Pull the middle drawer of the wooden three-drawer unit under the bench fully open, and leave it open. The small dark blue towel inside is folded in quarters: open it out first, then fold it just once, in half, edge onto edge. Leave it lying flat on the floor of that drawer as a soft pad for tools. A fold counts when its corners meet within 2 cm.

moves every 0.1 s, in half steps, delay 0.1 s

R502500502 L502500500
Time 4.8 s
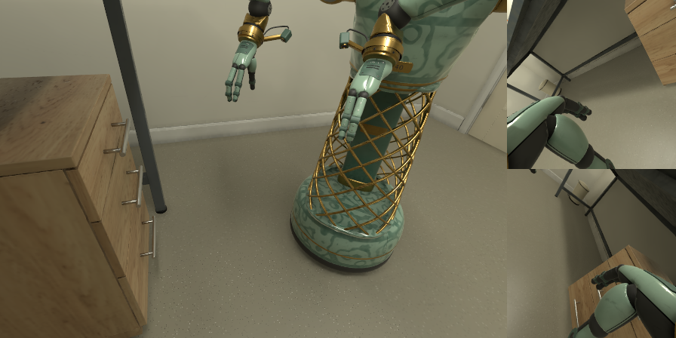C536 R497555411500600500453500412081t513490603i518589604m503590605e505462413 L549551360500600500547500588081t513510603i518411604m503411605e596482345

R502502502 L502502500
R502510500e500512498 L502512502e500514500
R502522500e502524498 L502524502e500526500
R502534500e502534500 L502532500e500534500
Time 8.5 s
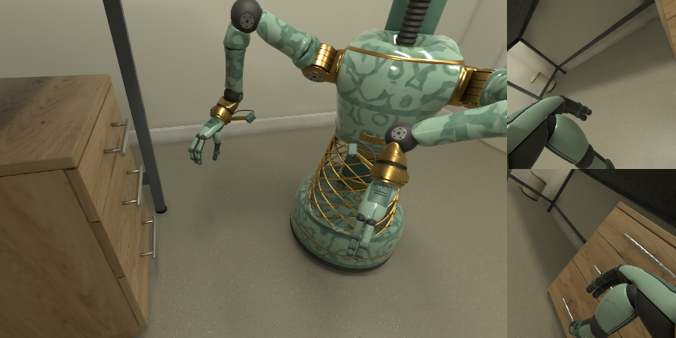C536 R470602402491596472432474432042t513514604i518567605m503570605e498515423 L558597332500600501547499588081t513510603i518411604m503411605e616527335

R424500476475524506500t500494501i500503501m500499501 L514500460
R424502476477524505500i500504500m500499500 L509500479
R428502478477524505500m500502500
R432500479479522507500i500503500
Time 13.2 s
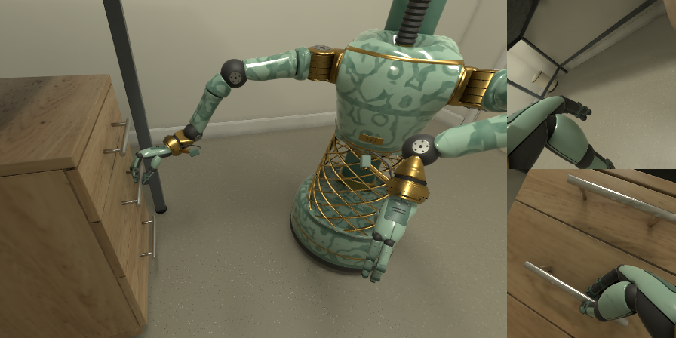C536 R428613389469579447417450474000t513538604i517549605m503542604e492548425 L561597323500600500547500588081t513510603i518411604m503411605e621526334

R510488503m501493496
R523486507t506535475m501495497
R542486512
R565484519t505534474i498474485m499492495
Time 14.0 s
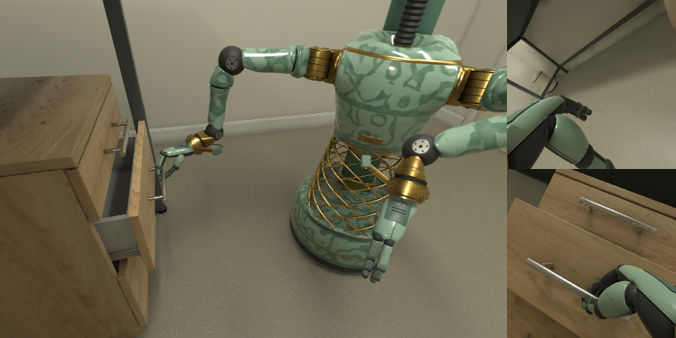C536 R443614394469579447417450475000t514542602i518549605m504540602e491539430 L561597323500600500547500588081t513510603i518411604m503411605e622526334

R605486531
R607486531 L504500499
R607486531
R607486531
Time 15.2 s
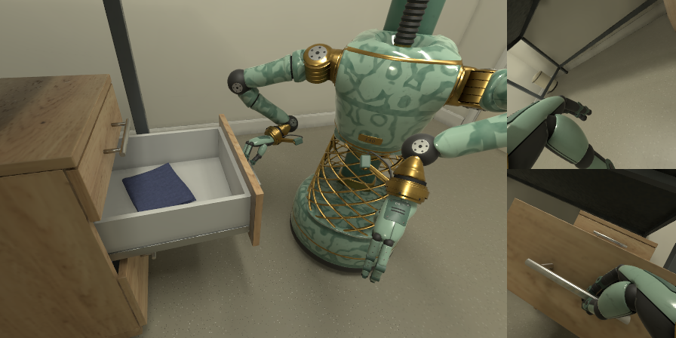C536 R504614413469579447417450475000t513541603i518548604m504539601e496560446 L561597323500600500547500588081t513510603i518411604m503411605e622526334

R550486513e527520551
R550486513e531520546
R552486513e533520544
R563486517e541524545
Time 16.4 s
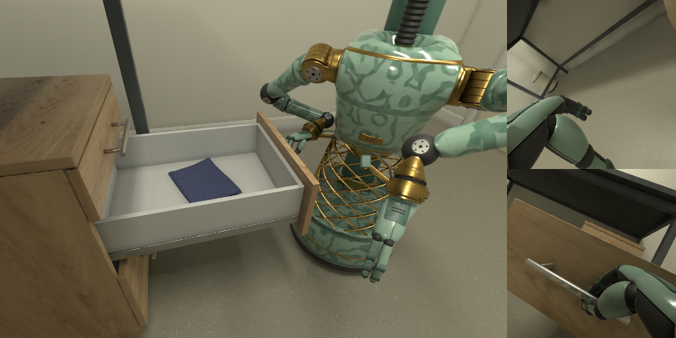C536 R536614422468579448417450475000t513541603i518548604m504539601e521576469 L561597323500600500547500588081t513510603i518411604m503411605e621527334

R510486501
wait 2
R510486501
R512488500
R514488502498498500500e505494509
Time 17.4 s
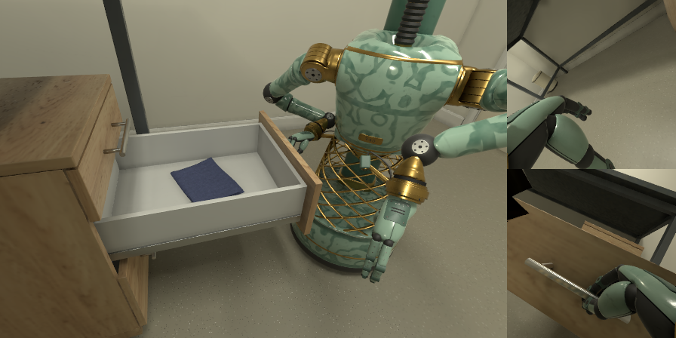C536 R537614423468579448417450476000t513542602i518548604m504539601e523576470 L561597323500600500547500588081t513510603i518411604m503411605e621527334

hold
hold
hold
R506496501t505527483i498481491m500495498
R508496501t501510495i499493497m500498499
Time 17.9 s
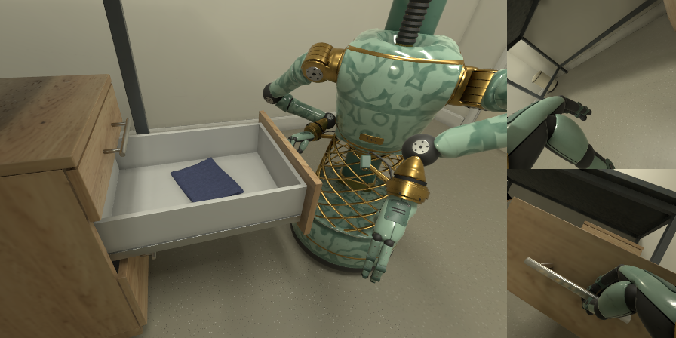C536 R537614423467579448417450476000t513542602i518548604m504539601e522576470 L561597323500600500547500588081t513510603i518411604m503411605e621527334

Rt500499500i500501500m500501500
Rt500498500i500501500m501502500e503496508
Rt500497500i500502500m500503500
R506498501t500496500i500502500m500504500
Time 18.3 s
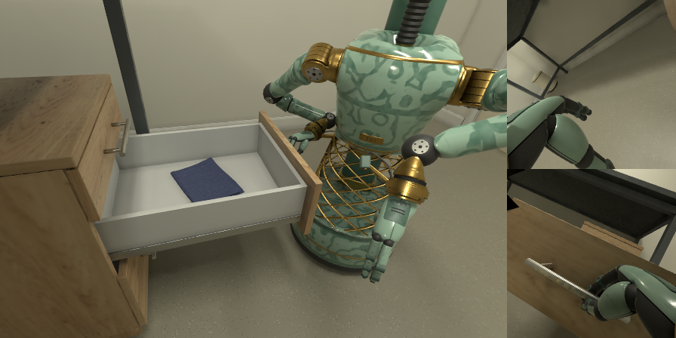C536 R537614423467579448417450476000t513540603i518551605m503540602e523576470 L561597323500600500547500588081t513510603i518411604m503411605e621527334

Rt499483501i500513500m500516502
Rt499482502i500515500m500520503
Rm501518502
Rt500492500i500502500m500507501
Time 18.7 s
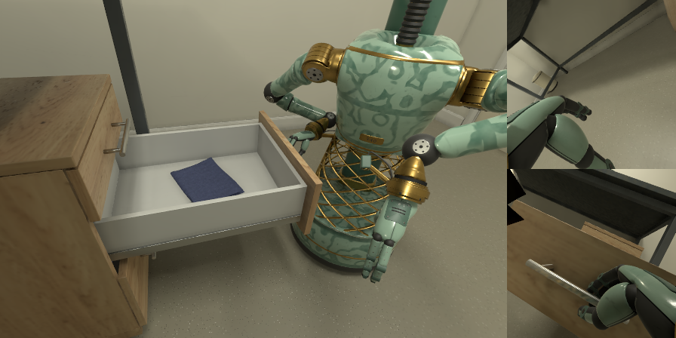C536 R538614423468579447417450476018t513527604i518562605m503554604e523576471 L561597323500600500547500588081t513510603i518411604m503411605e621527334

Rt500496500i500495500m500500501
Ri500493500
hold
Rm500499500
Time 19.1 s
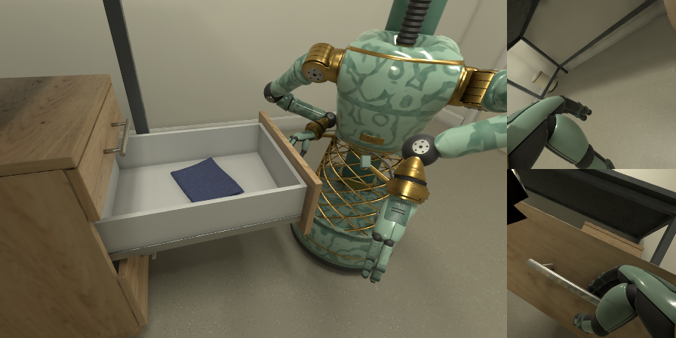C536 R538614423468579447417450475030t512520604i518563605m504561605e523576471 L561597323500600500547500588081t513510603i518411604m503411605e621527334

hold
R500500500
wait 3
R500498500 L502496500
R500488500e500488498 L502488500e500488500
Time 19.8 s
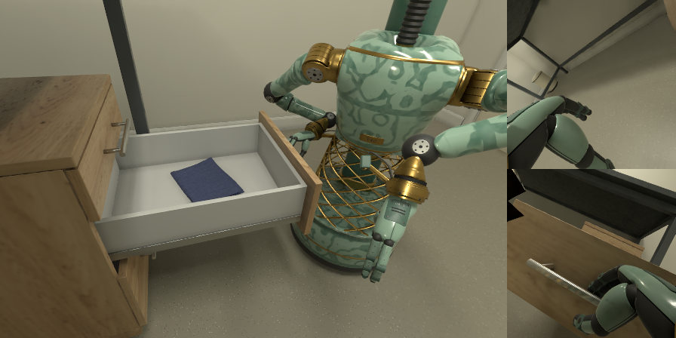C536 R538614423468579447417450475028t512519604i518559605m504560605e523576471 L561597323500600500547500588081t513510603i518411604m503411605e621527334

R502474502e500474498 L500474502e498474500
R502464502e500464500 L500462502e498464500
R500454500e498458502 L502454500e500458500
R500450500e498458500 L502452500e502456502
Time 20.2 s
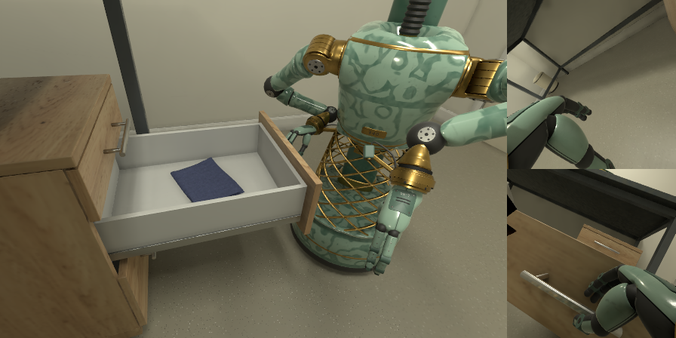C536 R538607423468579447417450475028t512519604i518559605m504560605e523571471 L561590323500600500547500588081t513510603i518411604m503411605e621521334

R502456500e500460500 L500456500e500458500
R502462500e500460500 L500460500e500460500
R500462500e500460500 L502460502e500462500
R500460500e500462500 L502460502e500462500
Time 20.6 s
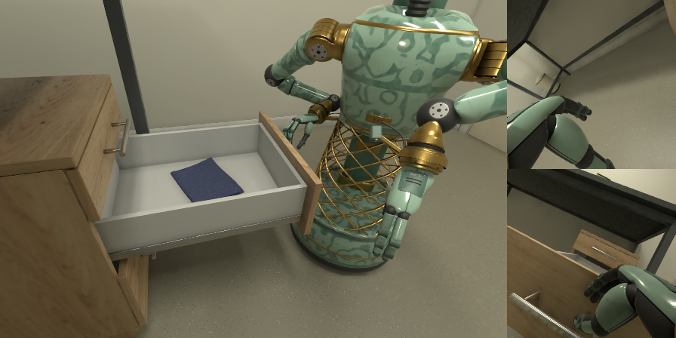C536 R538597423468579448417450475028t512519604i518559605m504560605e523561471 L561580323500600500547500588081t513510603i518411604m503411605e621512335

R502462502e500464498 L502464500e498464500
R502464502e500462498 L502464500e498464500
R502460500e500460500 L500460500e500460500
R502460500e500460500 L500460500e498462500
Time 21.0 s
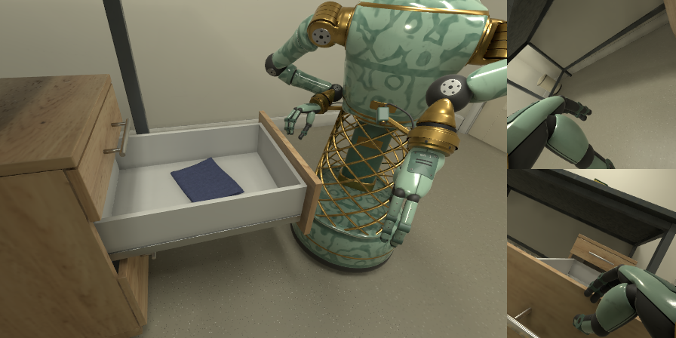C536 R538589423468579447417450475028t512519604i518559605m504560605e523553471 L561572323500600500547500588081t513510603i518411604m503411605e621503335

R500460500e500460500 L502460502e500460500
R500462500e500460500 L502462502e500462500
R502464500e500462498 L502464500e500464500
R502470500e502464498 L502470500e498466498
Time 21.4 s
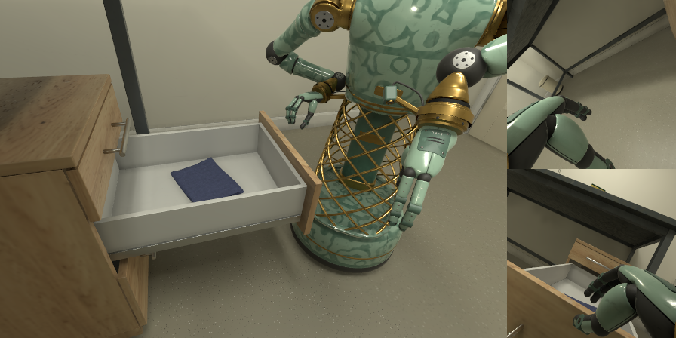C536 R538580423468579447417450475028t512519604i518559605m504560605e523544471 L561563323500600500547500588081t513510603i518411604m503411605e621494335

R502480502e502472498 L502480500e498476498
hold
hold
R500500500
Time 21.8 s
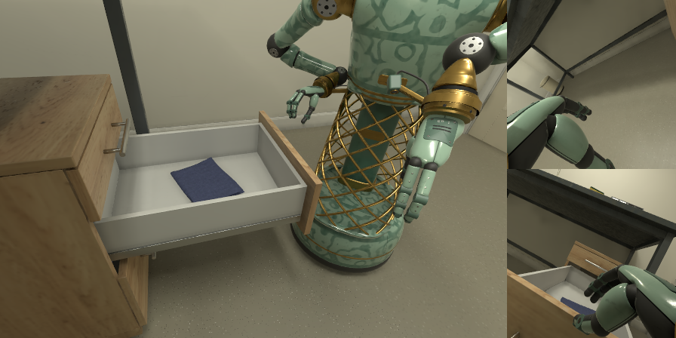C536 R538577423468579447417450475028t512519604i518559605m504560605e523538471 L561560323500600500547500588081t513510603i518411604m503411605e621489334

hold
hold
R468502503502510502500t500494500i500507500m500506500e489484508
R434506503506518501500t500485500i500515500m500514500e475470510
R415508498512518498500t500478500i500522500m500522500e462460503
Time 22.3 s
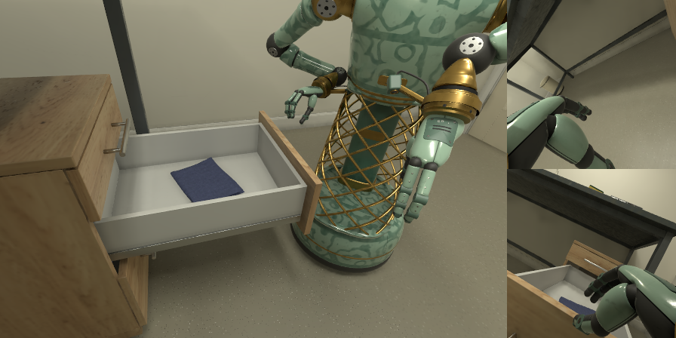C536 R534577423466579449417450478030t512518604i518561605m504561605e522537471 L561559323500600500547500588081t513510603i518411604m503411605e621489334

R408508489516514496500t500479500i500520500m500520500e448454491
R408508475521504491500e429446472
R410508462528492486500
R413506456530488484500
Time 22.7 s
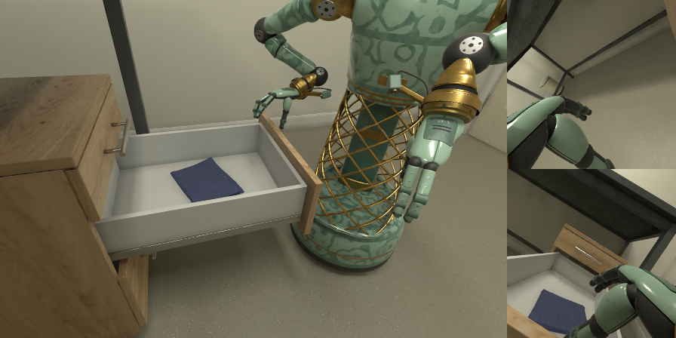C536 R514579421466586462413456479078t512494605i518585605m503584606e510527469 L561559323500600500547500588081t513510603i518411604m503411605e621489334

R413506454530488484500
R413506454530486484500
R415506456530486484500
R422504463528486486500e495456491 Le496500501
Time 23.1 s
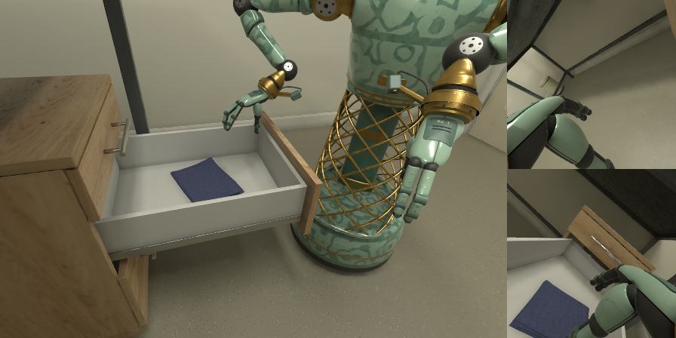C536 R495582411481596481411475462080t512493604i518586605m503586606e497508458 L561559323500600500547500588081t513510603i518411604m503411605e621489334

R435500471522482487500e503474504
R453494480513474492500
R467492493504466497500
R474492500502464500500
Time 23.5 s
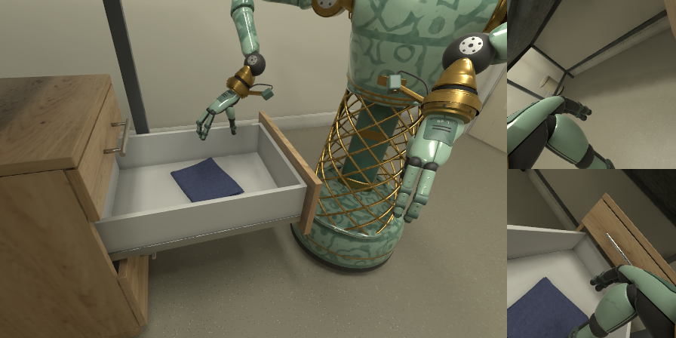C536 R480582405492600495417491446080t512493604i518586605m503586606e496500457 L561559323500600500547500588081t513510603i518411604m503411605e621489334

R478492501502464500500
R480492501502464498500
R478490501502464498500
R478490501500462498500
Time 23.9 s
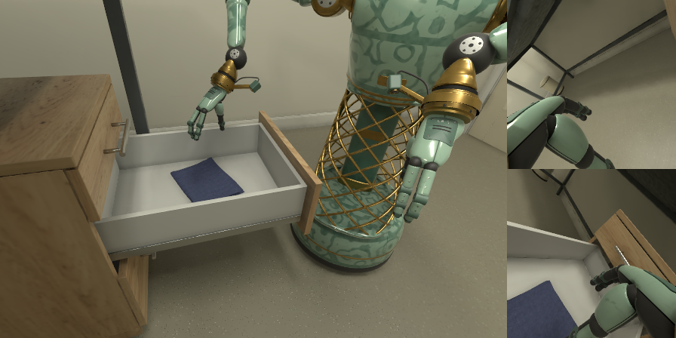C536 R475581404494600495435493424080t512493604i518586605m503586606e497495457 L561559323500600500547500588081t513510603i518411604m503411605e621489334

R480492503502462498500
R482492505502464500500
R484494504502464500500
R492496503502464500500
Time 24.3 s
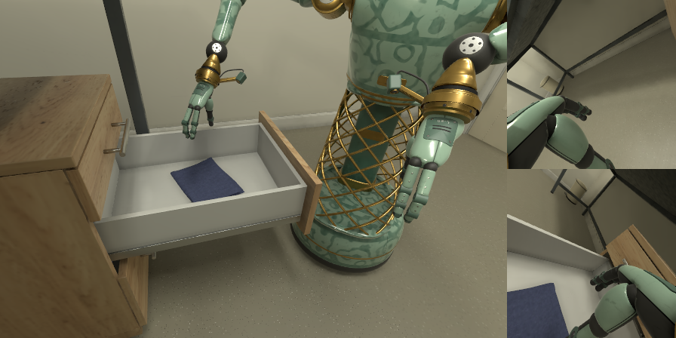C536 R469579405497600495459494409080t512493604i518586605m503586606e498496460 L561559323500600500547500588081t513510603i518411604m503411605e621489334

R499498504502464500500
R501500504500464500500 L502500502
R501500504500464500500
R503500504500462500500
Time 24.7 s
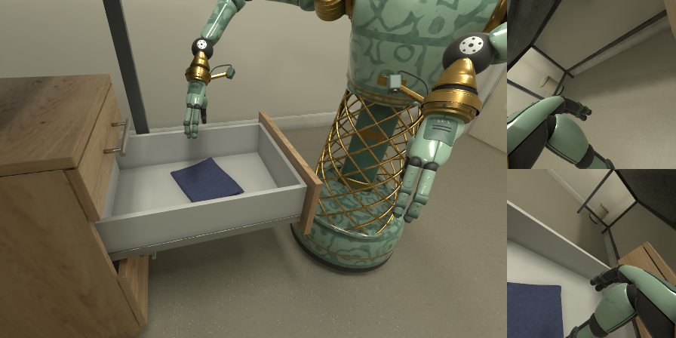C536 R468579405499600495486495401080t512493604i518586605m503586606e498501460 L561559323500600500547500588081t513510603i518411604m503411605e621489334

R503500504502462500500
R501500504502464500500
R501500504500464500500
R503498504500464502500
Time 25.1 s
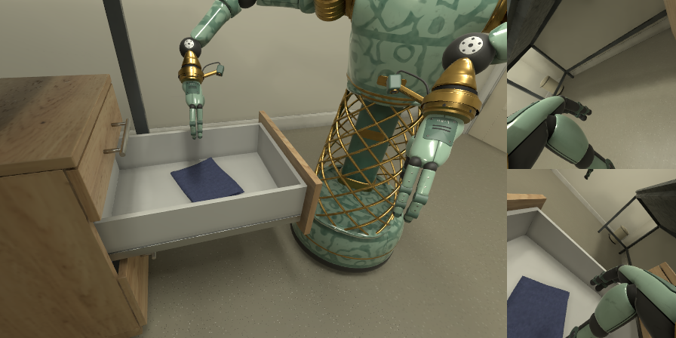C536 R468579406500600496515496401080t512493604i518586605m503586606e497505457 L561559323500600500547500588081t513510603i518411604m503411605e621489334

R503500504502464502500
R501500504502464500500
R501500504500464500500
R503500504500464502500
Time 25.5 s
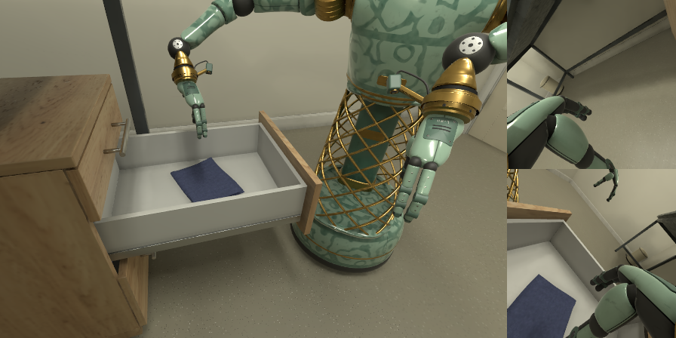C536 R468579407501600497542497409080t512493604i518586605m503586606e495509452 L561559323500600500547500588081t513510603i518411604m503411605e621489334

R503500504502464502500
R503498504502464500500
R502498502500466500500
R502500502500470500500
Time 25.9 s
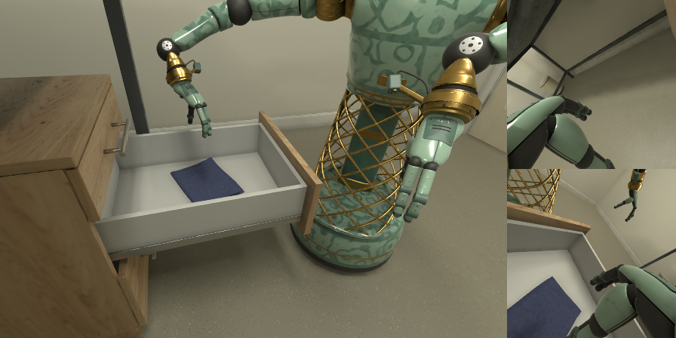C536 R468579408502600498566497425080t512493604i518586605m503586606e493514445 L561559323500600500547500588081t513510603i518411604m503411605e621489334

R503500504502474500500
R503498504502478502500
R502498502500482502500
R504498501500490500500
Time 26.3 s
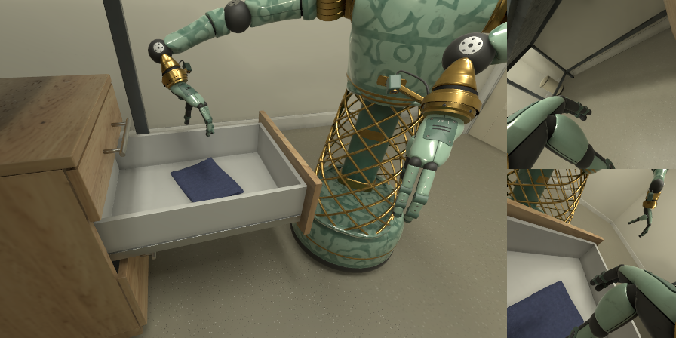C536 R467579408502600499580498440080t512493604i518586605m503586606e493517438 L561559323500600500547500588081t513510603i518411604m503411605e621489334

hold
hold
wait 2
R506498501
hold
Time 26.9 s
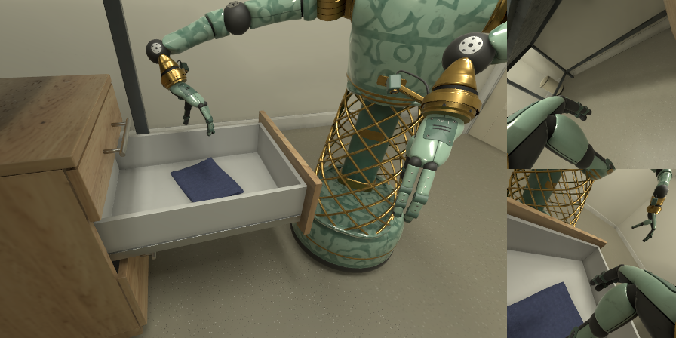C536 R467579408502600499583498444080t512493604i518586605m503586606e493517436 L561559323500600500547500588081t513510603i518411604m503411605e621489334

R506498501
hold
hold
hold
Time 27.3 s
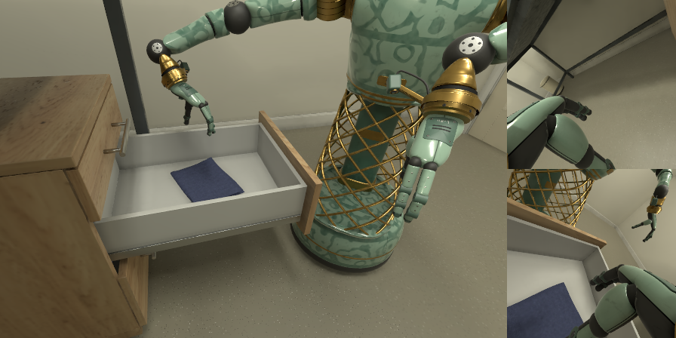C536 R468579408502600499583498444080t512493604i518586605m503586606e493517437 L561559323500600500547500588081t513510603i518411604m503411605e621489334

R504504501e502512498 L502506500e496510501
R504516501e502524498 L502518502e496522501
R504530501e501536496 L502532502e496534501
R504542499e501544494 L502542500e496544499
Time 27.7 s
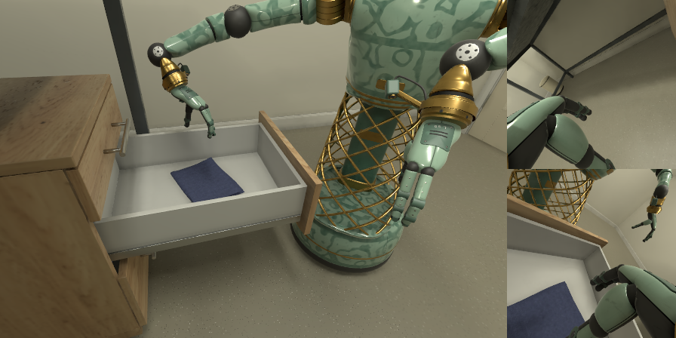C536 R468582408502600499583498444080t512493604i518586605m503586606e493519437 L561562323500600500547500588081t513510603i518411604m503411605e621491334

R504550499e501552490 L502550500e496550499
R504552499e502554486 L502554502e494554499
R504546501e501550490 L502548502e494548499
R504540501e501544496 L502540500e496542501
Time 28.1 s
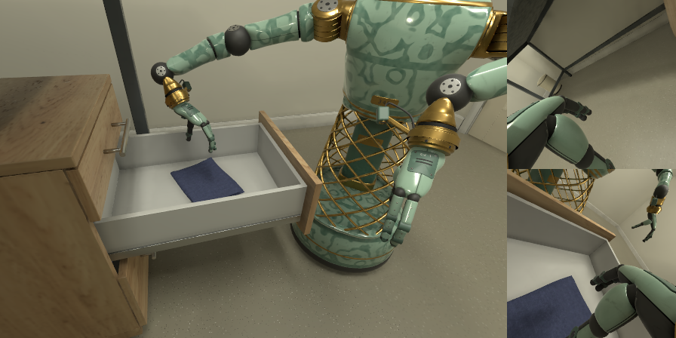C536 R468593408502600499583498444080t512493604i518586605m503586606e493530436 L561574323500600500547500588081t513510603i518411604m503411605e621502334

R504540501e501544494 L500542500e496544501
R504540501e501544494 L500542502e496544501
R504538501e501542496 L502540502e498542500
R504536501e500540498 L502536500e498540500
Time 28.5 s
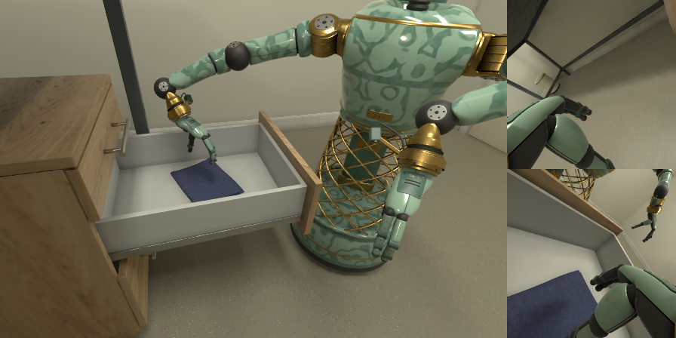C536 R468603408502600499583498444080t512493604i518586605m503586606e493539436 L561583323500600500547500588081t513510603i518411604m503411605e620511334

R504538499e499542496 L502540500e498542500
R502540500e501546494 L502542502e498544500
R502538502e502546498 L502540502e498544500
R504532501e501540504 L502534500e500540500
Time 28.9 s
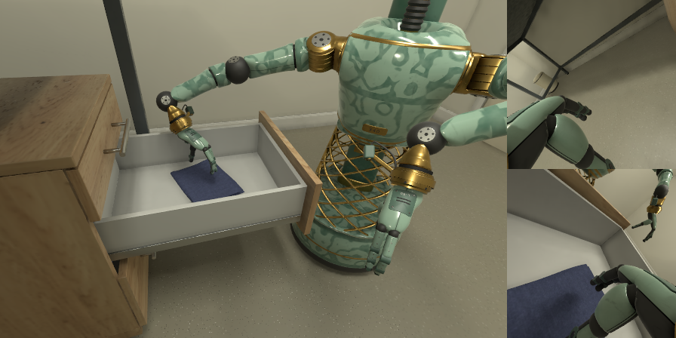C536 R468612408502600499583498444080t512493604i518586605m503586606e493548436 L561592323500600500547500588081t513510603i518411604m503411605e620520334

R504520501e499528504 L502522500e500528500
hold
R504500499
hold
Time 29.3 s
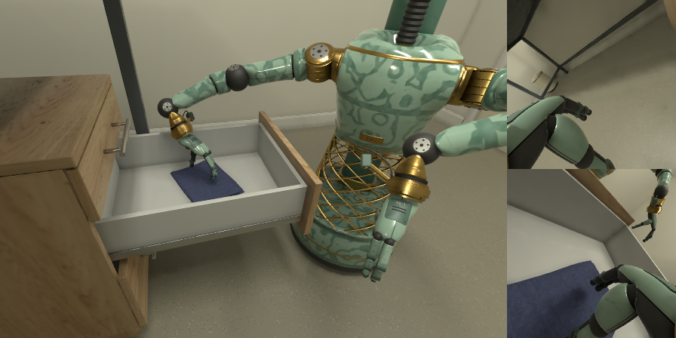C536 R468616408502600499583498444080t512493604i518586605m503586606e493554437 L561596323500600500547500588081t513510603i518411604m503411605e621526334

hold
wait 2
R506502499
R507504495
R507504493
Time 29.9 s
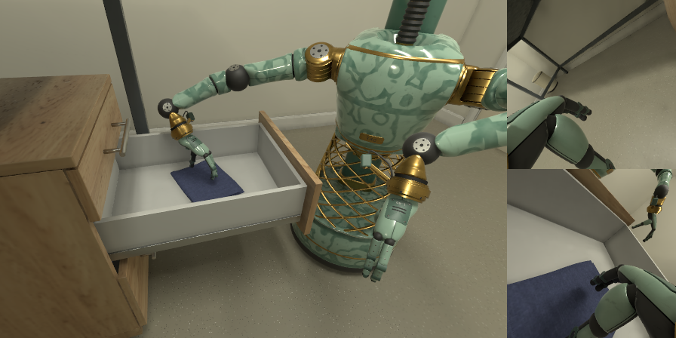C536 R468616408502600499583498444080t512493604i518586605m503586606e493554437 L561596323500600500547500588081t513510603i518411604m503411605e621526334

R507504493
R507504495
R507504495
R507504495
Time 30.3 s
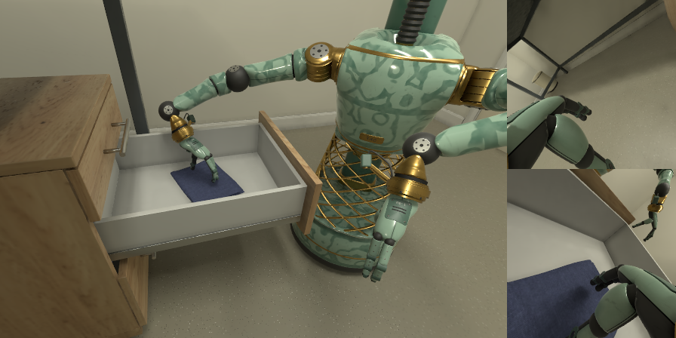C536 R469617406502600499583498444080t512493604i518586605m503586606e493555436 L561596323500600500547500588081t513510603i518411604m503411605e621526334

R507504493
R507504493
R507504495
R507504495
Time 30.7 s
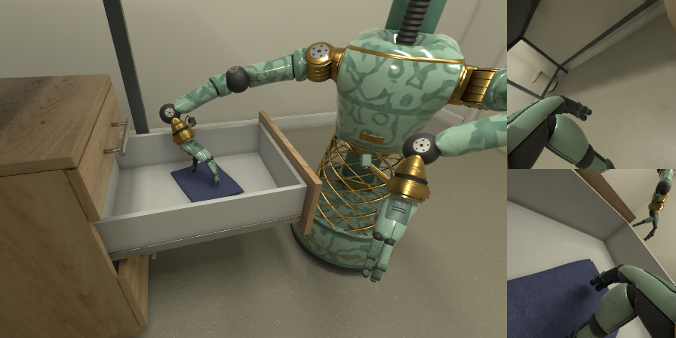C536 R470618405502600499583498444080t512493604i518586605m503586606e493555436 L561596323500600500547500588081t513510603i518411604m503411605e621526334

R507504495
R506504497
R504506499
R502508500
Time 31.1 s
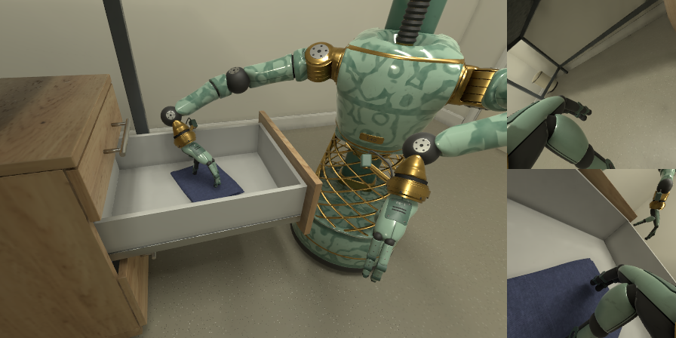C536 R471620404502600499583498444080t512493604i518586605m503586606e493556436 L561596323500600500547500588081t513510603i518411604m503411605e621526334

R502508500
R504506501
R504506501
R502508502
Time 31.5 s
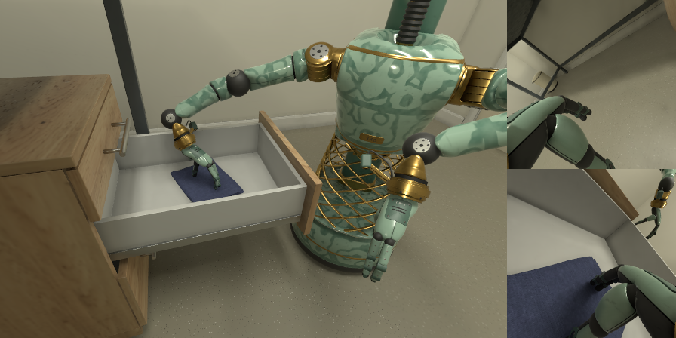C536 R470622404502600499583498444081t512493604i518586605m503586606e493557434 L561596323500600500547500588081t513510603i518411604m503411605e621526334

R504498501
Rt501501500
hold
hold
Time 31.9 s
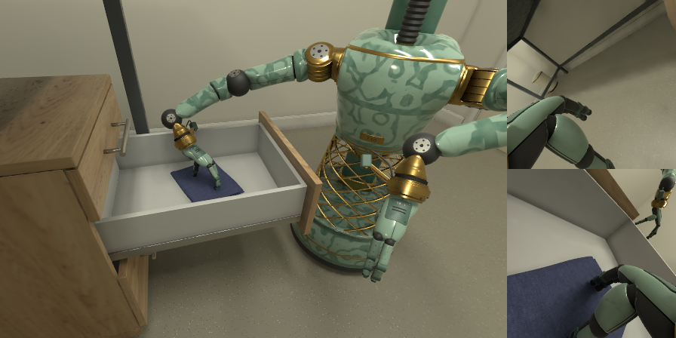C536 R471622404502600499583498444081t512493604i518586605m503586605e494557434 L561596323500600500547500588081t513510603i518411604m503411605e621526334

hold
hold
R502500500t501501501
R499500496500510500500
R497500490500524500500
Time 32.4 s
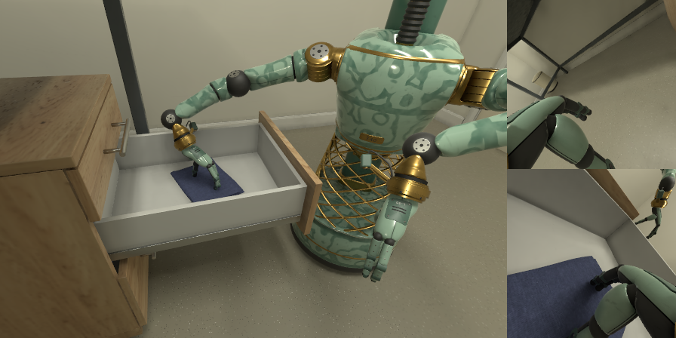C536 R470622403502600499582498443081t513493604i518586605m504586605e494557434 L561596323500600500547500588081t513510603i518411604m503411605e621526334

R494502487500532500500t501501500
R494502485500536502500m500500499
R494502483498538502500
R492502483498536500500t500502500
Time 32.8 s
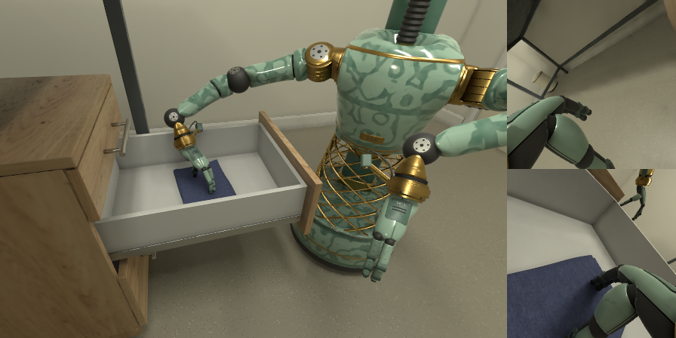C536 R468622400501600499565499424081t514492604i518586605m504586605e493556438 L561596323500600500547500588081t513510603i518411604m503411605e621526334

R492502483500536500500i499500500m499500500
R492502485500538500500
R492502485500538500500t499503500i499499500m499500501
R492502485500536500500t499504500
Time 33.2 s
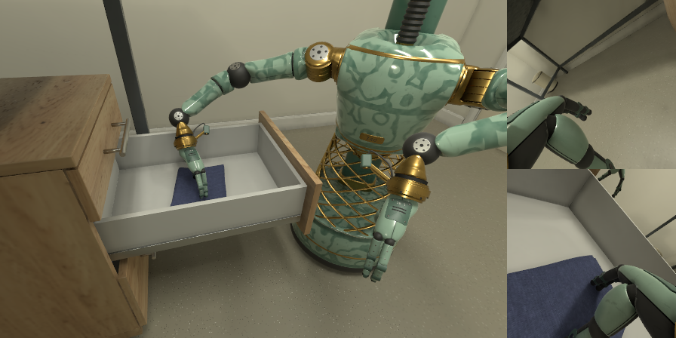C536 R466622397501600499542498409081t513492604i518586605m503586604e493554442 L561596323500600500547500588081t513510603i518411604m503411605e621526334

R494502483498536500500m500499501
R492502483498536500500t500504501
R492502485500538500500
R492502485500538502500
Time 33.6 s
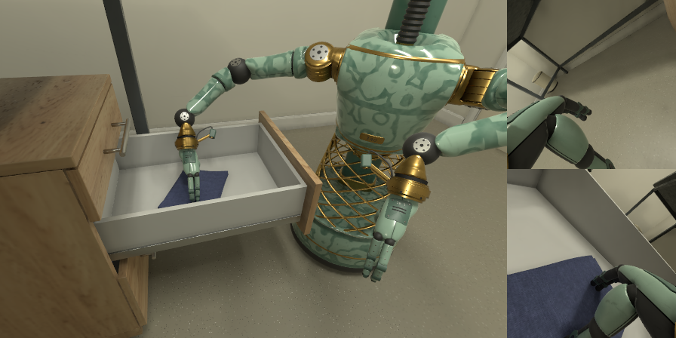C536 R464622393501600498516498401079t512494604i517585605m504586605e494552445 L561596323500600500547500588081t513510603i518411604m503411605e621526334

R492502483500536502500
R489502481500536500500
R489504477500536500500
R488504475500536500500t501502500
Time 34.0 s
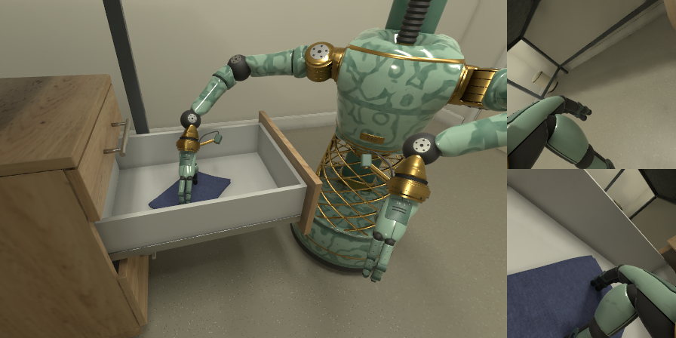C536 R462622389500600498488498401078t512495604i517585605m504585605e494550447 L561596323500600500547500588081t513510603i518411604m503411605e621526334

R486502476500538500500i501501500
R486502472500538500500
R484504470500536500500
R483502468500536500500m499500500
